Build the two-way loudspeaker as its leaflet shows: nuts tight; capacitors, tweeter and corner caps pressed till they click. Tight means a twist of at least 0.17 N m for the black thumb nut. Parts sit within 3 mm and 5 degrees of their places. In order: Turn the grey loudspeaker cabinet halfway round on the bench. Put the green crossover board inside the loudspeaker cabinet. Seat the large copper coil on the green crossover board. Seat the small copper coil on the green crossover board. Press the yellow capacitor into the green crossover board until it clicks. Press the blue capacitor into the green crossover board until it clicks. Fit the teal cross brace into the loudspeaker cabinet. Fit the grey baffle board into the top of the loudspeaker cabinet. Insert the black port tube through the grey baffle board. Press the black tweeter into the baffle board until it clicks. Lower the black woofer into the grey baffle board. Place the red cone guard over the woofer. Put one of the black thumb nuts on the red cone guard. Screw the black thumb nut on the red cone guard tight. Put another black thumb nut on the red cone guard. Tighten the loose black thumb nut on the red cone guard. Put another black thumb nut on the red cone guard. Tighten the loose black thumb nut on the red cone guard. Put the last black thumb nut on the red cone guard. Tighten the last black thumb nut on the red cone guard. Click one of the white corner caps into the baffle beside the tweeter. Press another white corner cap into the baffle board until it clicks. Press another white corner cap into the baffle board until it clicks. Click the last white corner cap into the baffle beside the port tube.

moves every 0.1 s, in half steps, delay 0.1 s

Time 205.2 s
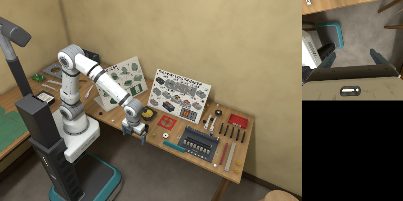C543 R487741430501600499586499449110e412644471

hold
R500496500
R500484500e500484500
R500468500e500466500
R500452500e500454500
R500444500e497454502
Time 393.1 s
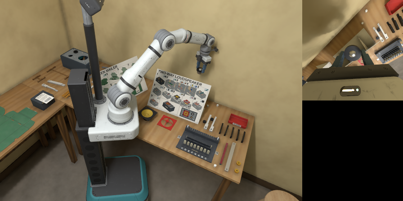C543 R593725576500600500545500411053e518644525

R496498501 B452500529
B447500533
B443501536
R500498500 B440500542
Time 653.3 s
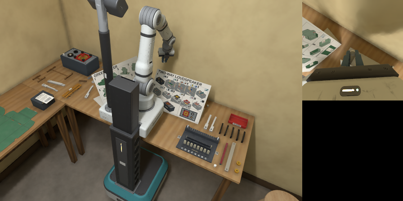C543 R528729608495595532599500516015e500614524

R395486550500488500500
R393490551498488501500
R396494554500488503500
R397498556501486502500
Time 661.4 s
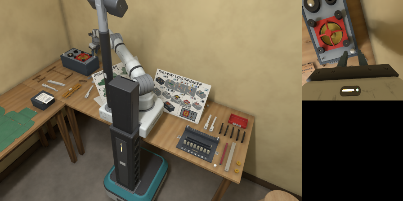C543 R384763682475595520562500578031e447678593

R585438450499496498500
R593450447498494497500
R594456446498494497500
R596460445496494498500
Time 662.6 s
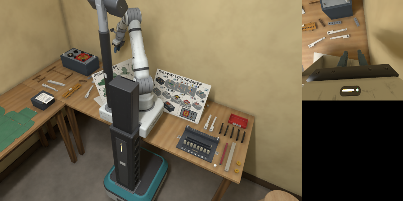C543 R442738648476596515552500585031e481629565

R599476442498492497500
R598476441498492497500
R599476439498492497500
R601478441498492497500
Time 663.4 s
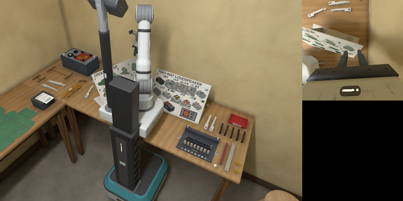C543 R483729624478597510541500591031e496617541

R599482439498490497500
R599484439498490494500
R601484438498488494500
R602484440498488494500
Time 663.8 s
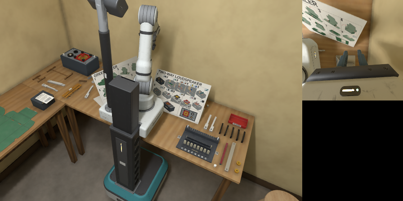C543 R504725611480598507535500594031e500615531

R603486442496488495500
R603490442496488495500
R605492443499488496500
R607494446499490496500
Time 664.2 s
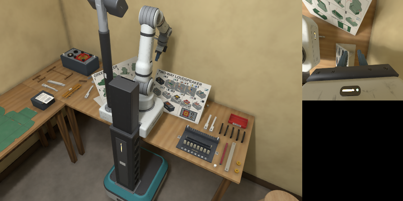C543 R525723599482598505527500596031e502614525

R608496448498490494500
R609500452496490495500
R610502454498490497500
R614504456499490496500
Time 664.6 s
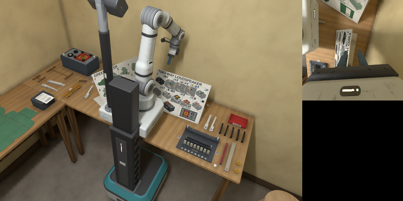C543 R546722588484599503520500598031e507615526

R614508456499492496500
R613512462499492496500
R616514465498492497500
R615518468499492498500
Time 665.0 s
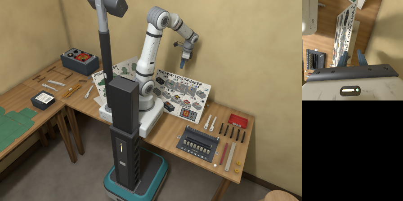C543 R569724579486599502513500599031e517617530

R616522469500492497500
R616526472500494497500
R615528475499494498500
R614532476499494498500
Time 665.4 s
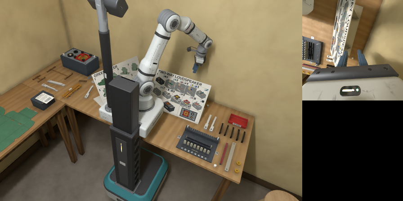C543 R592729573487599501509500600031e533623534

R614538476500494497500
R608544475500494497500
R604554476499494498500
R590568481499496498500
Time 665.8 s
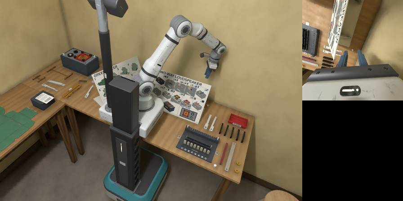C543 R614737568487599501504500600031e551633536

R569582486500498497500
R543596491500498497500
R519608496
R506614501
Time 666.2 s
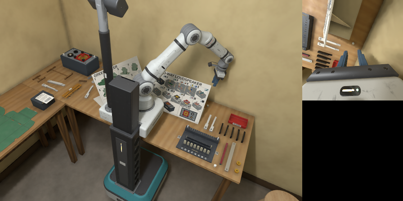C543 R626754565488599500502500600031e564644539

R501616502
R500610500
R500598500
R500574500
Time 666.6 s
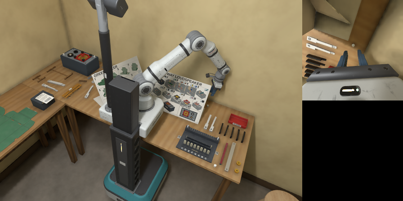C543 R627777565488599500502500600031e573656542

R498548501
R500526500
hold
hold
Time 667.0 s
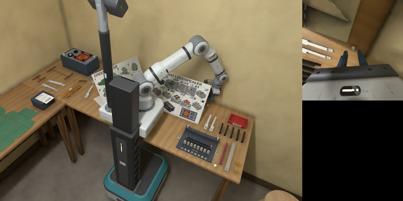C543 R627787565488599500502500600031e575660543

hold
hold
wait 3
R500512500
R500526500
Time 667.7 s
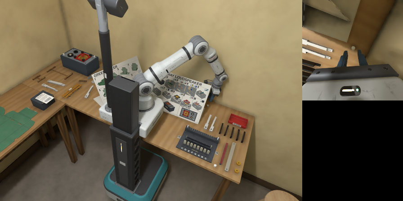C543 R627787565488599500502500600031e575661543

R500548503
R500562503
R501562502
R500550500
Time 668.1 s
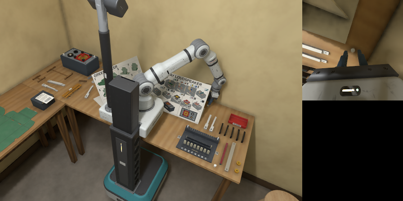C543 R627799566488599500502500600031e579668545

R500536500
R500528500
hold
R500506500
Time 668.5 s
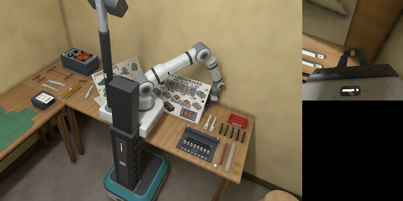C543 R627805566488599500502500600031e581673546

hold
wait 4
R500498500500500500470
hold
hold
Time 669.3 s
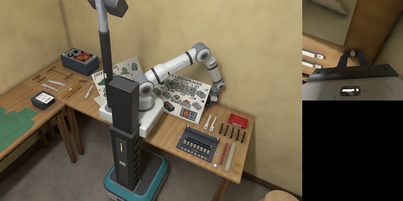C543 R627805566488599500502500600022e581673546

hold
hold
hold
R500496500
R500486500
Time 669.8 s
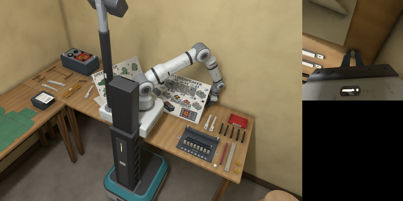C543 R627804566488599500502500600015e581673546

R500468500
R499446498
R500422500
R500400500
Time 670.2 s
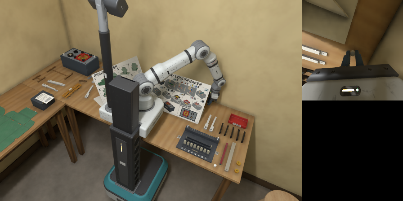C543 R627794566488599500502500600015e578665544

R500388500
R500382500
R500382500
R500382500
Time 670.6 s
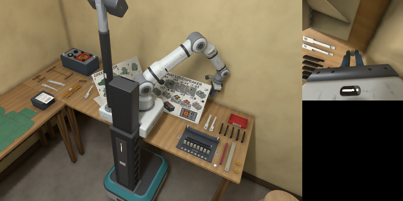C543 R627770566489599500502500600015e569651541

R498390501
R498400501
R482410503
R458416504
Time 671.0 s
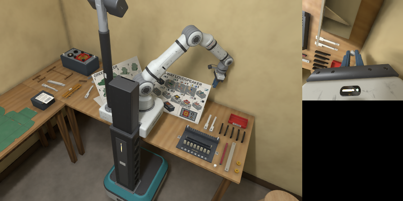C543 R626749566488599500502500600015e560641538

R430420506500502500500
R412426508500504500500
R402438512500504503500
R397448518500504503500
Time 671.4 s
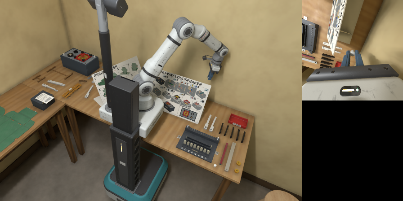C543 R609734568489599501504500600015e544628535

R395460525498506501500
R391470530500506500500
R390478536501506502500
R391484540501508502500
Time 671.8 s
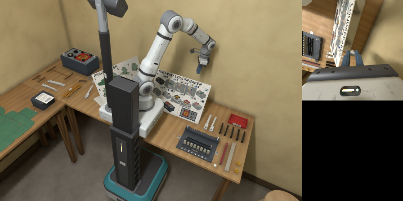C543 R587727574489599501508500600015e527620532

R393488544498508501500
R393490546498508501500
R392492549501508502500
R392496549501508502500
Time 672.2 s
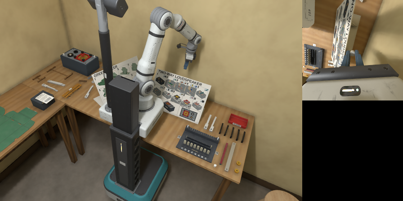C543 R565725583489599501514501599015e514616530

R392498549501506502500
R393500551501506502500
R395500552500508500500
R395500552500508500500
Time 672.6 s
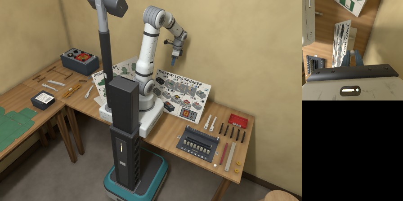C543 R543725593489599502519500598015e506615528

R395502552501508502500
R396504554501508502500
R396504554501508502500
R394506555501508502500
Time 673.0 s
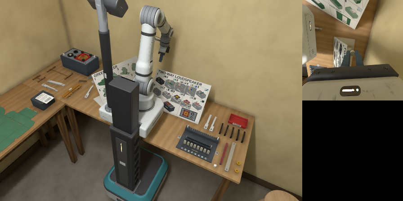C543 R521726603489599502524500597015e502615530

R394506555501508502500
R394508555500508500500
R394508555500508500500
R393510554501508502500
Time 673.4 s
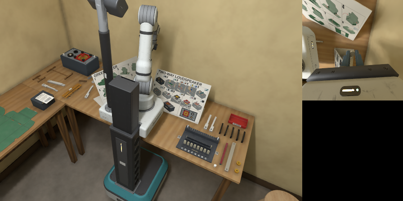C543 R499727614490599503530500595015e498616536

R395510552501508502500
R393512551501508502500
R392514552501506502500
R391518550501506502500
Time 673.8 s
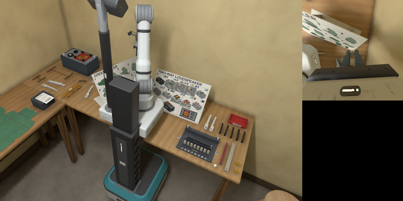C543 R477729624489599504535500594015e492619545

R392518549500506500500
R393520546500506500500
R393522546501506502500
R392524545501506502500
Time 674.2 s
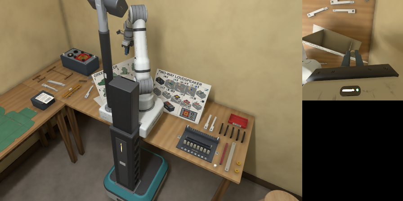C543 R455733633490599504539500592015e483624556

R390526543501506502500
R391528540501506502500
R391530538501504502500
R392532535500504500500
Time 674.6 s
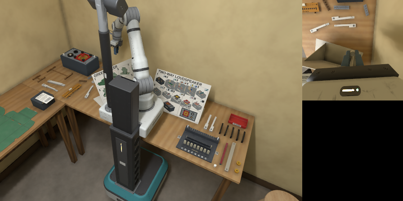C543 R432739641489599505542500591015e471632566

R392536532500504500500
R394540531
R394542528501502502500
R395544525501502502500
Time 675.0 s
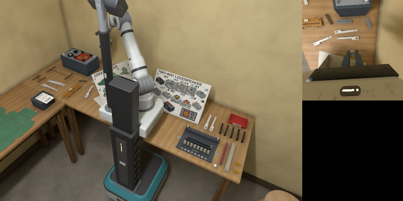C543 R410746647490599505544500590015e458644575

R395546525501502502500
R395546525501502502500
R395546525500502500500
R393546524500502500500
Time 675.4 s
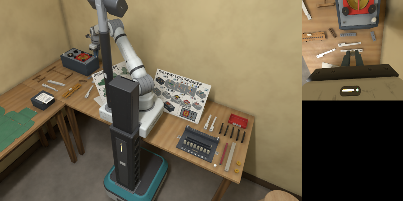C543 R388756652490599505546500589015e445660581

R399544522501502502500
R413538519501502502500
R433528517501502502500
R454518512
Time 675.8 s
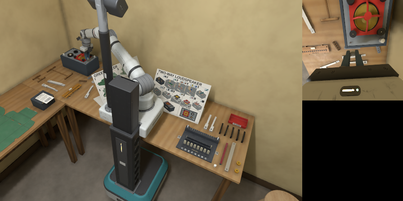C543 R370764656490599505547500588015e434681585

R475510506
hold
hold
hold
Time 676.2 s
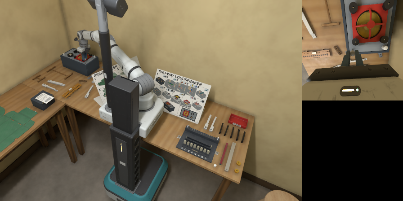C543 R367765657489599505547500588015e432685586

hold
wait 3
R499506498
R499514498
R500522497
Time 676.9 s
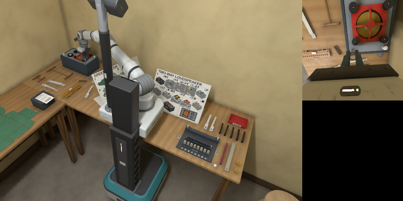C543 R367766657489599505547500588015e432686586

R502526499
R500528500
R500526500
R500522500
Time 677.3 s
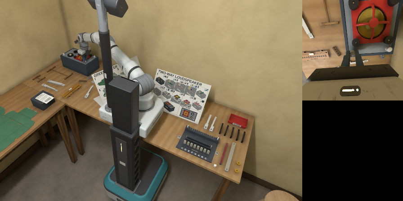C543 R367772656489599505547500588015e432688586

R500516500
R500508500
hold
R500502500
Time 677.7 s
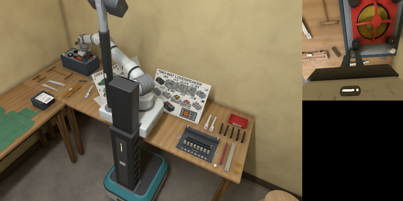C543 R367774656489599505547500588015e432689586

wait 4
R500508500
R500516500
R500522500
R500528500
R500530500
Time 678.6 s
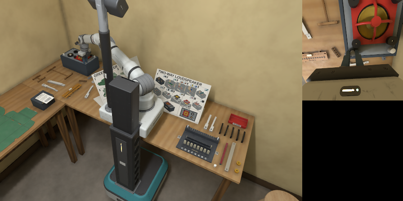C543 R367774656489599506547500588015e432690586

R500532500
hold
hold
R500522500
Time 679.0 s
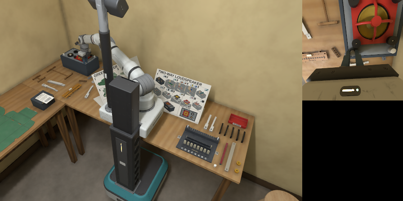C543 R367774656489599506547500588015e432690586

R500516500
R500510500
R500504500
hold
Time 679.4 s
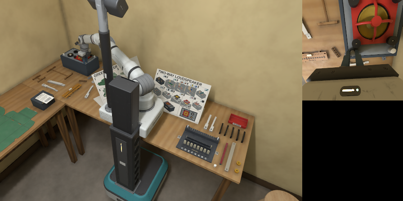C543 R367774656489599506547500588015e432689586

hold
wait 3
R500504500500500500515
hold
hold
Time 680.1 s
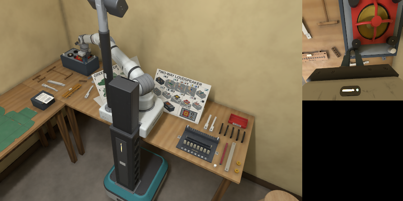C543 R367775656489599506547500588022e432689586

hold
hold
hold
R500494500
R500484500
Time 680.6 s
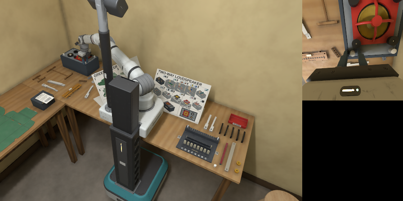C543 R367775656489599506547500588030e432689586

R502468499
R508450497
R525436489
R552426479
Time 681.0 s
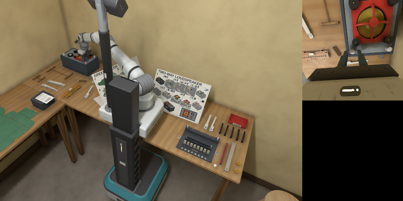C543 R368767656489599506547500588030e434681585

R576428469
R592436463500502500500
R596446459
R600450457
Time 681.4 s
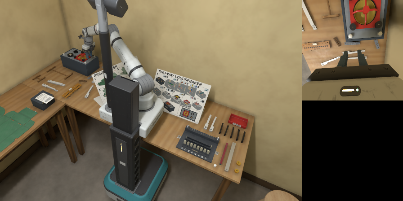C543 R384754650489599506548500588030e445657578

R602454457
R602458457
R604462459
R605464458500500500500
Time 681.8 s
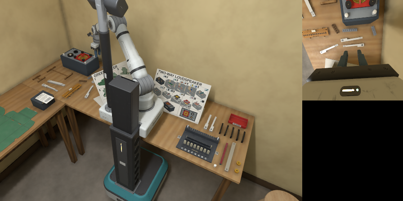C543 R404744641489599506548500588030e458639569

R606466455
R606468455
R603470454500502500500
R603472452
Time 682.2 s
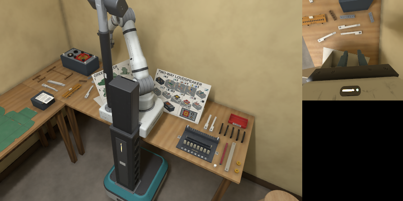C543 R426738632488599507548500588030e472627558

R604476449498502501500
R604478449500500503500
R603482447501502502500
R601484445501502502500
